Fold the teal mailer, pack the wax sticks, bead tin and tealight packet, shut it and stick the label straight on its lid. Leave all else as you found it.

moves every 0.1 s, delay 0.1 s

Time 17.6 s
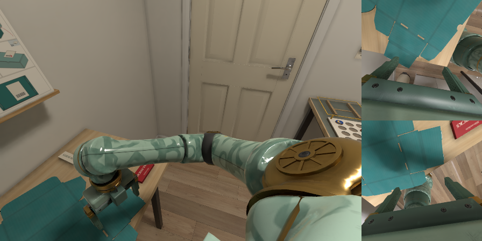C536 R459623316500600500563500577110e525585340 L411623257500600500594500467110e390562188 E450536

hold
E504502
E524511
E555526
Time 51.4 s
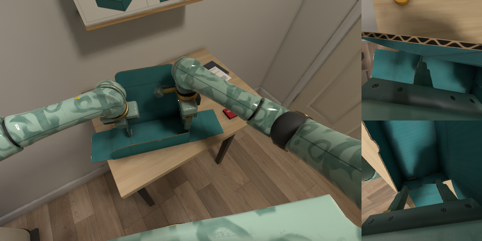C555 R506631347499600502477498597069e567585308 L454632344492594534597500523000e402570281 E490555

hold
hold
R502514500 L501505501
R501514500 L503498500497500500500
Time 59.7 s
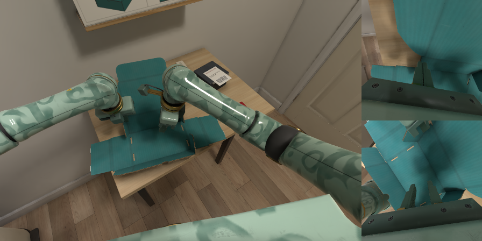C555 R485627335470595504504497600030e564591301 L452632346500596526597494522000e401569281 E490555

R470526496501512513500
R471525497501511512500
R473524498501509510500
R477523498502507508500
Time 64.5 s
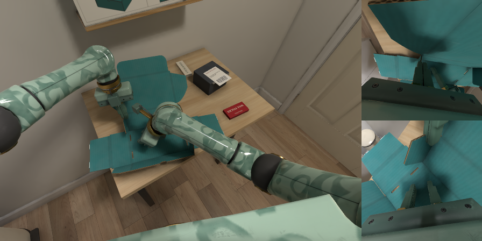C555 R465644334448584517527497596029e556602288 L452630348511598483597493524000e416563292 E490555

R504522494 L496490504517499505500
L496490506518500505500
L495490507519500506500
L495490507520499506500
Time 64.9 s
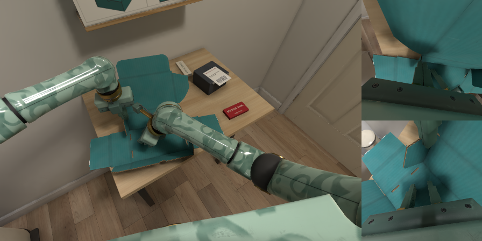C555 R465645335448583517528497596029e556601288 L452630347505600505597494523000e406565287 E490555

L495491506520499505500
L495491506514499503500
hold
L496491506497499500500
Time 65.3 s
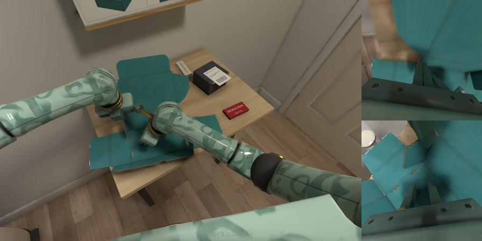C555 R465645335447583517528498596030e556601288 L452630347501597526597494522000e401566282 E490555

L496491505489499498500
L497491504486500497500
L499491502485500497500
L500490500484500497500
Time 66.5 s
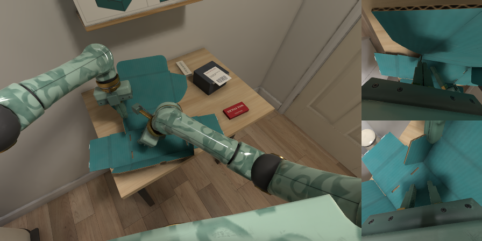C555 R465644334448583517527497596030e556602288 L452629348512597480597493525000e418562293 E490555

L499490502513500504500
L497490502517499505500
L496490504518499505500
L496491506518500505500
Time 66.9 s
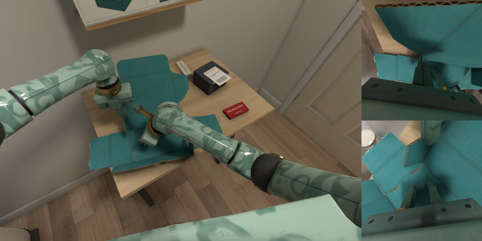C555 R465645335448583517527497596030e556601288 L452629347508600495597493524000e410563289 E490555

L496491505519500505500
L496491505520499506500
L497491505519499506500
L497491505514500504500
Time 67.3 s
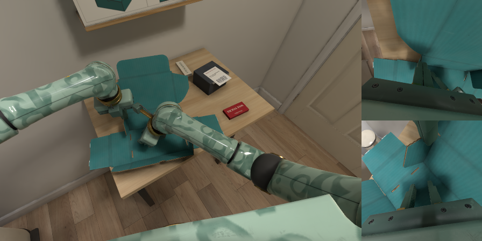C555 R465645335447583517527498596030e556601288 L452629347501598520597494522000e402565284 E490555

L497492504506500501500
L497492504496500499500
L497491504489499498500
L498491502485499497500
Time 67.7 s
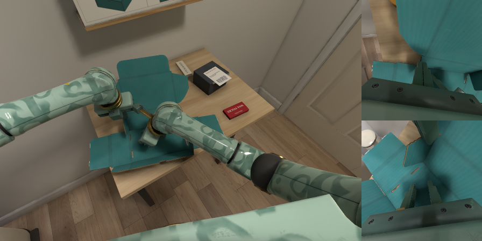C555 R465645334447583517527498596030e556601288 L452629348501597525597494522000e401565283 E490555

L500491501484500496500
L500491500483500496500
L500491500482500496500
L500491500482500496500
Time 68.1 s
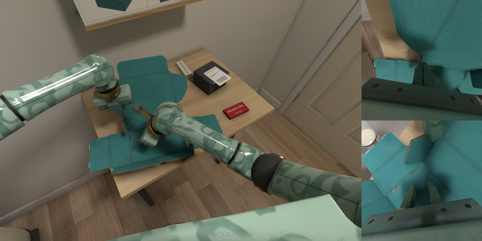C555 R465645334448584517526497596030e556602288 L451629348506600501597494524000e408563288 E490555

L500490501482500496500
L500490501485500496500
L500490501490500498500
L499490502501500501500
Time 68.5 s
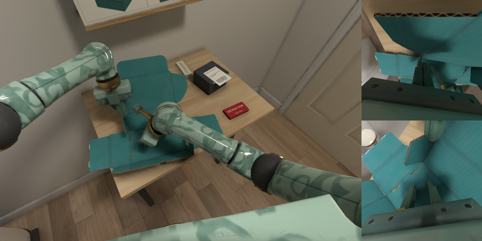C555 R465645334448583517527497596030e556602288 L452629348513596477597493525000e420562294 E490555

L498490502511500504500
L497491502516500505500
L497491503518500505500
L497492504518499505500e473495488
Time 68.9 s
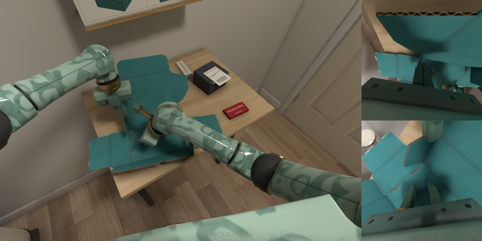C555 R465645335448583517527497596030e556601288 L452629348509599489597493524000e413562291 E490555

L497492503518499505500
L498491503519500505500
L498491503519500505500
L498491503516500504500
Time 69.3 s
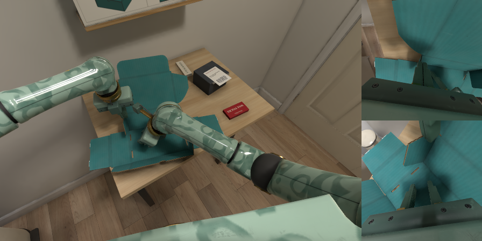C555 R465645334447583517527498596030e556601288 L452628348503599514597494523000e403562286 E490555

L498492503511500503500
L499500499498500500500
L499505499487500497500
L500503499483500496500
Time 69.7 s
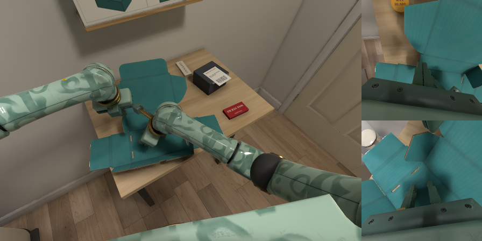C555 R465646334448584516527499596028e556601288 L451626349499596527597494522000e401562284 E490555

L500502499482500496500
L499501499482500495500
L499500500482500495500
L500500500482500496500
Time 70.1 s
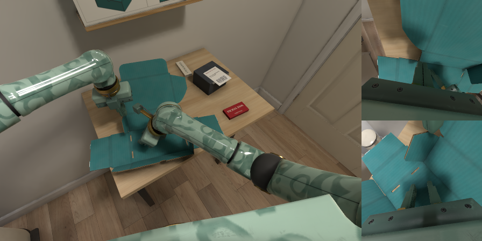C555 R465645334448584516527499596028e556601288 L451626349506600501597494524000e407560289 E490555

L501501499484500496500
L500500500490500497500
hold
hold
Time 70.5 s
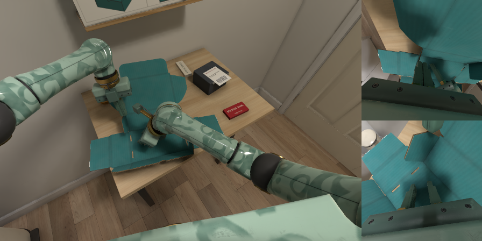C555 R465645334447584516527499596028e555601288 L451626349513597478597493525000e418559294 E490555

hold
hold
hold
L499501500
hold
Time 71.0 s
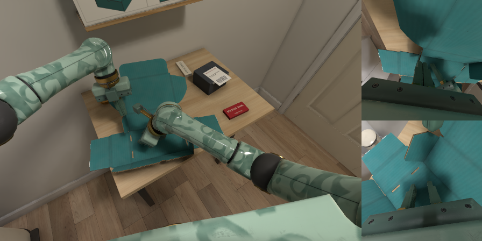C555 R465645334448584516527499596028e556601288 L451626349512597478597493525000e418559295 E490555

hold
hold
R502514498 L499499501
R499510501 L499498502
R498509507499501497500 L500499508500501500500
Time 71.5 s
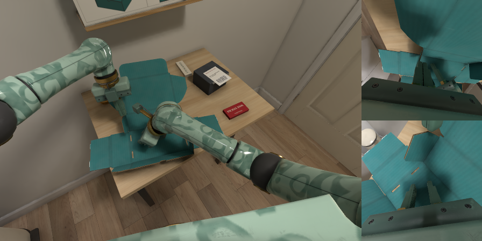C555 R465645334448584515527499596028e555601288 L451626349512597478597493525000e418559294 E490555

R498509513499502498500 L500500514500502500500
R499509517500503498500 L499501517500503500500
R500509517 L499501516500503500500
R501507512501502498500 L500501510
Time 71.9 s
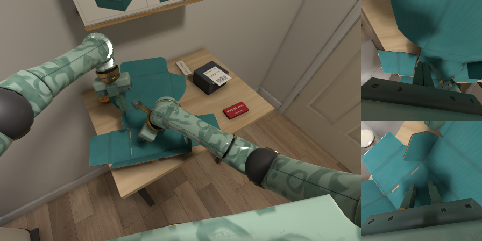C555 R464645339450585515529500596030e552599291 L451626354512597478597493522000e425558297 E490555

R502504507
R502501503
R502498502
hold
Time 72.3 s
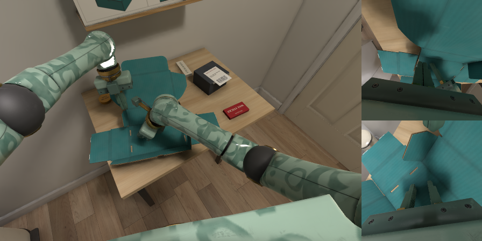C555 R465645340451586516531500595030e552598291 L451626356512597478598493521000e431557298 E490555

hold
hold
hold
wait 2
L501500498
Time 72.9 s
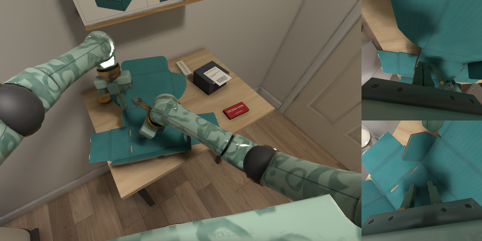C555 R465645341451586517531499595030e552598291 L451626356512597478598493521000e431557298 E490555

hold
hold
hold
R508497497500494497540
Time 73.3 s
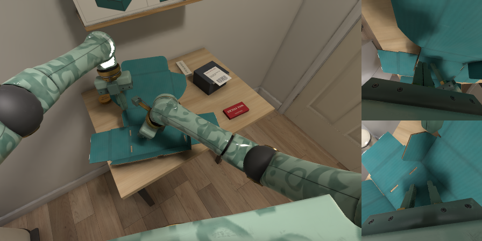C555 R465645341451586517531499595030e552598291 L451626355512597478598493521000e430557298 E490555

R516495495499488493500 L500499500501501501500
R519495495499486492500 L499500502505504502500
R519496495500486492500 L497501505510507504500
R519498495500486492500 L496501505513508505500
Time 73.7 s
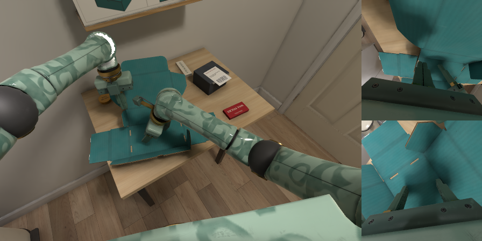C555 R471643339457590509514497599070e554597294 L451626356508598483598494517000e428557297 E490555

R519499496499486492500 L496500505513508504500
R520502496499486492500 L497501506513508504500
R519503495499487492500 L497503506513509505500
R519504495499487492500 L497505506513509505500
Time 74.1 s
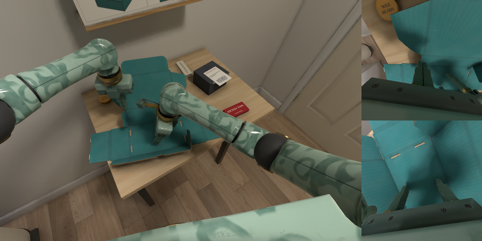C555 R480643337468595500493497600070e558594298 L449627359500600502600500504000e418559294 E490555

R518505496500487493500 L497506506514508504500
R511507498500492495500 L497507506514508504500
R504508499 L497508505512508504500e489504493
R501509499 L498505503507505503500e494501497
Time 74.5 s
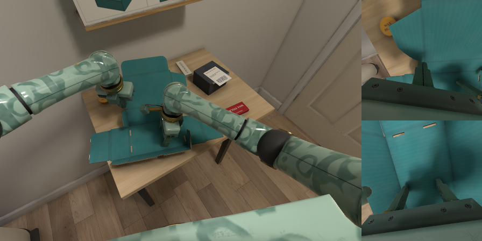C555 R486646336476597495478499597070e560593299 L448630361495597523599507491000e411561290 E490555

R502511499 L500502501
R502512499
L500500501500500500500
hold
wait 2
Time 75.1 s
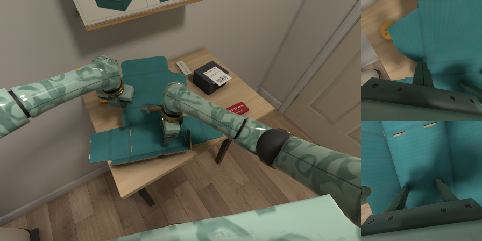C555 R486646337476597494478500597069e559593300 L448630362494596527599510489000e410561290 E490555

hold
L499500502
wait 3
R502510499 L501501501
R501509499 L502502500
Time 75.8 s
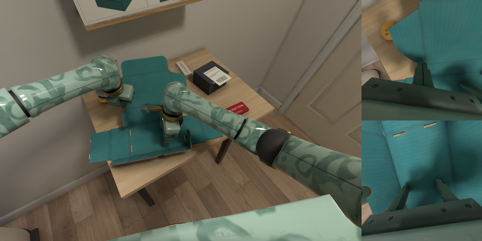C555 R486646337476597494478500597069e559593300 L447630363494596527599510489000e410561290 E490555

L502503495501500500500
L502503490
L502501489502500500500
L503498489502500500500
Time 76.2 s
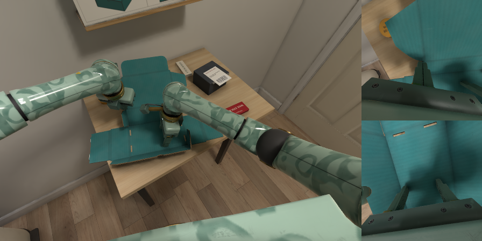C555 R486646336476597494478500597069e559593300 L448631360494596528599510489000e408562289 E490555

L503497488502500501500
L504497487502500501500
L504498485503500501500
L505499484503500500500
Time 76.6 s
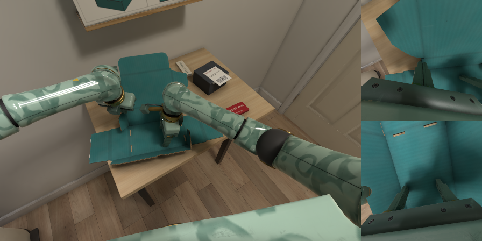C555 R486646336476597494478500597069e559593300 L450629354492594533599512489000e404562287 E490555

R502510499 L506502482502500500500
R502512499 L506504481502500501500
R502513499 L505507482
R502514499 L505508485
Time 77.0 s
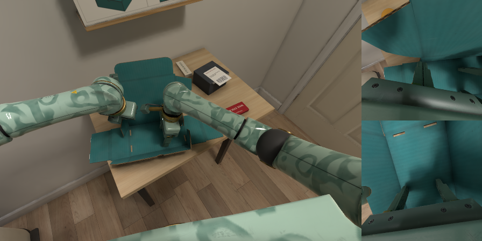C555 R486646337476597494478500597069e559593300 L452629347491592538599513490000e401563284 E490555

L503508490
L501507494
L500508496
L500510496
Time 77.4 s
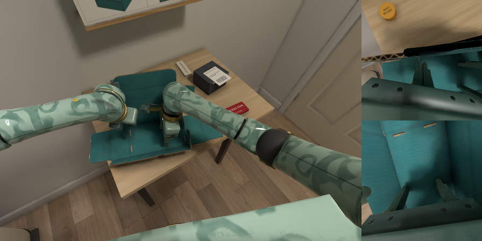C555 R486646337476597494478500597069e559593300 L453631343491592538599514490000e399564282 E490555

L500510496
hold
hold
L500507498497500499500
L499505500497499499500
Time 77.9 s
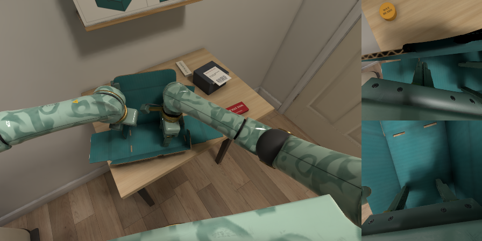C555 R486646337476597494478500597069e559593300 L453631343491592539599514490001e399565282 E490555

L499504501499493496500
L499504502500486494500
L499505502501483493500e501502500
L498505502502482493500
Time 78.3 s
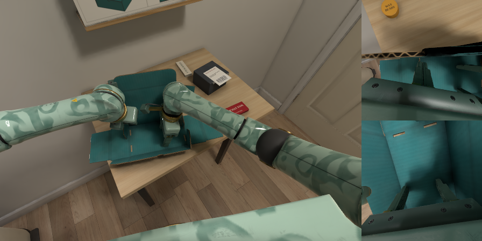C555 R486646337476597494478500597069e559593300 L453631344492592538600509500000e400565282 E490555

L497505502502482493500
L498506502501482492500
L498506502501482492500
L497506502502483493500
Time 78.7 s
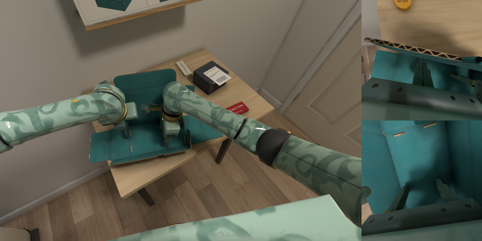C555 R486646337476597494478500597069e559593301 L453630344491592539596498526000e400566282 E490555

L498507502502487495500
L498508501501491497500
L498509501499495498500
L498511501
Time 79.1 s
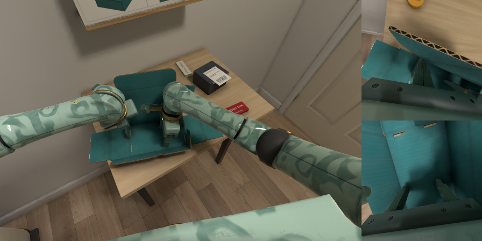C555 R486646337476597494478500597069e559593301 L453630344491591541589489544000e400568281 E490555

hold
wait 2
L498511500
R502513499 L499512500
R501508500 L498512500
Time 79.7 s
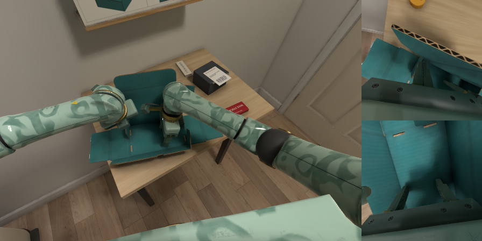C555 R486646337476597494478500597069e559593301 L453630344491591541588488546000e400568281 E490555

R501500500
R507487496503501497500
R513473491505501494500
R519468488506500492500e516496503
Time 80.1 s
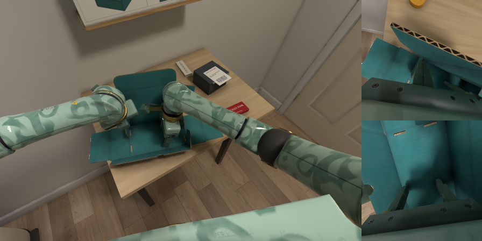C555 R487643336478597496478499598070e561593300 L453630344491591541588489545000e399568280 E490555

R523469487507500491500
R526471488507501490500
R529474491506501490500
R528487499504501493500
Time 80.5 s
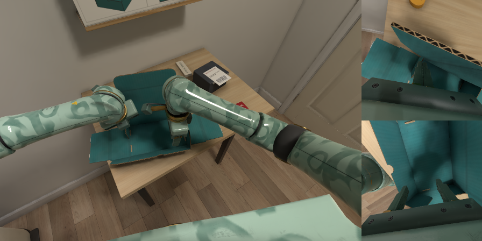C555 R497630330491599507478491597070e569590303 L453630344491591541588489546000e399568280 E490555

R524501506501500496500
R515511506500500498500
R504515503
R499509503
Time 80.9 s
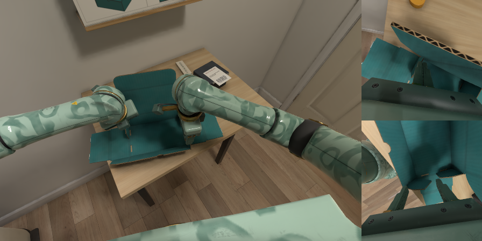C555 R507628331497599511478488597070e576588303 L453630344491591540588489546000e399568280 E490555

R498502506
R497501514498500500500e493500501
R496502519497500500500
R496504521498500499500
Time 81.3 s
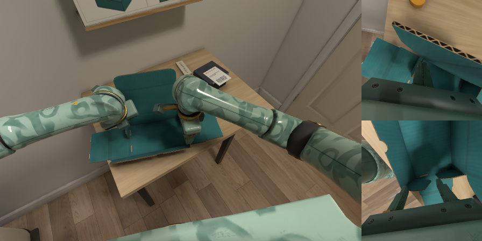C555 R507630333498600509477490597070e574589304 L453631344491591541588489546000e399568281 E490555

R496506520498500499500
R496508518498500499500
R496509516498500500500
R497509513499500500500
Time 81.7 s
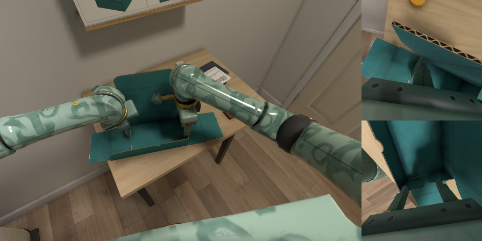C555 R505630341499600504477496597070e569586307 L453631344491591541588489546000e400568280 E490555

R498508509
R499509507
R500511505
R500514505
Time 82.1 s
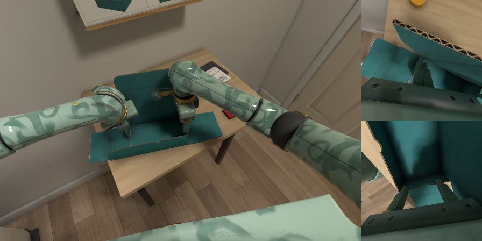C555 R504631344500600501477499597071e566585308 L453631344491591541588489546000e399568281 E490555

R501516505
hold
R501516505
hold
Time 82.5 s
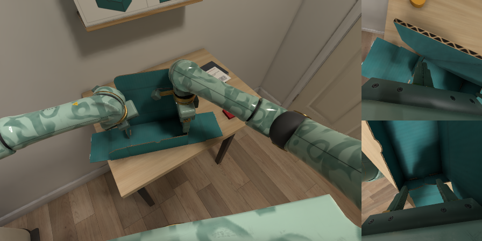C555 R504631344500600500477500597071e566585309 L453631344491591541588489546000e400568281 E490555

hold
R501515503 L498509502
R501514502 L499505502
R501514501 L500501502
L501497500
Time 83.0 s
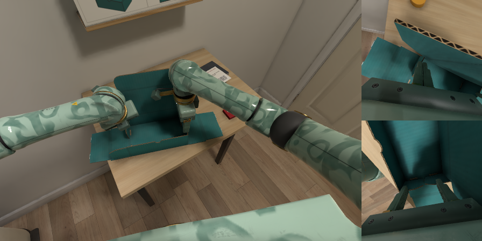C555 R505631344500600500477500597071e566585308 L453630344491591540588489546000e399568281 E490555

R501514502504501501500 L501492490496502499500
L500488478492505499500
L497492468488508499500
L495499461485509499500
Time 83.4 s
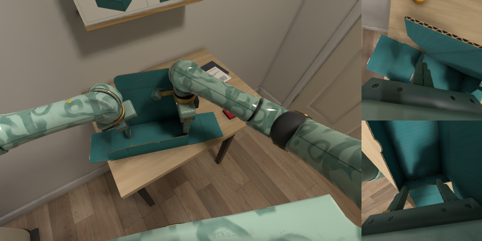C555 R505631344500600500477500597071e567585308 L453628339492593537589490544000e397566280 E490555

L494501459484509499500
L494502458484510499500
L494506458484510499500
L494513462486509499500
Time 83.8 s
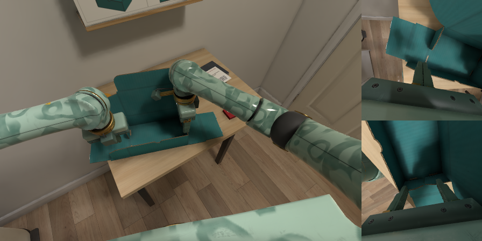C555 R505631344500600500477500597071e567585308 L451626319498599515595497531000e390563275 E490555

L496526477490506499500
L497535494
L494525510498501500500
L491509521
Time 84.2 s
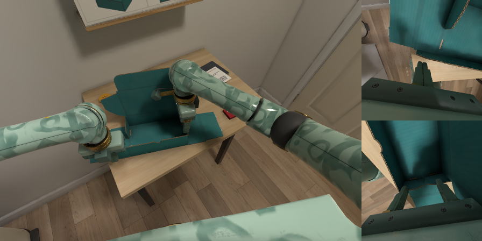C555 R505631344500600500477500597071e567585308 L449636309500600501597500523000e389567271 E490555

L493501525
L497501524
L502501525
L508501525500500499500
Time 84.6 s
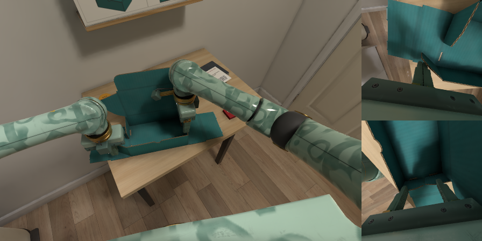C555 R505631344500600500477500597071e567585308 L446639318500600500598500522000e391567273 E490555

L514501522500499498500
L518501518501499497500
L520501513501500496500
R500514501 L523502509501500495500
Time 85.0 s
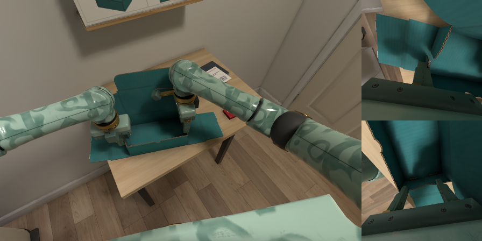C555 R505631344500600500477500597071e567585308 L451638326502600501597497523000e398568279 E490555

L526503505501500495500
L529502500501501495500
L521502495
L517501491500500498500
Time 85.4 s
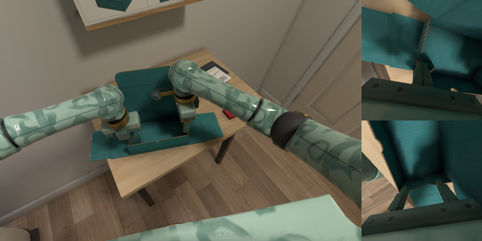C555 R505631344500600501477499597070e567585308 L461638328509600502597491522000e402570281 E490555

L513501491
L509502492
L505502496
hold
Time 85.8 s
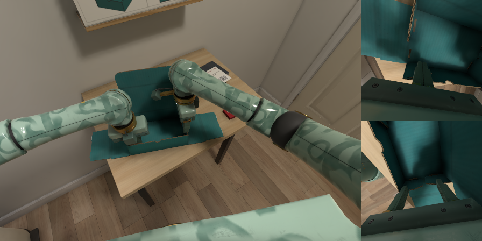C555 R505631344500600501477499597070e567585308 L467638324510599503597490522000e403571281 E490555

L501501499500500500500
hold
hold
L501499501
